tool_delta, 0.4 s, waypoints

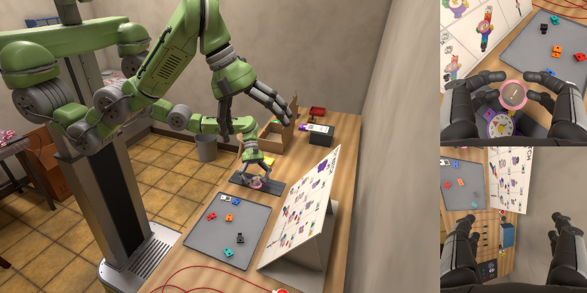R 65 262 498, 42 90 -9, 84 -42 -35, 126, tips 18 -74 147, 18 74 147, -18 74 147, -18 -74 147. L 114 683 786, 7 68 -73, -100 0 -10, 24, tips 18 21 128, 18 -19 127, -18 -31 131, -18 30 131. Base. Camera 748, -3 53 85, 100 5 0

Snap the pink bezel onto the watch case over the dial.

R500500500 L457482461494500506499t500500500i500500500m500513495r500487495 B500500500
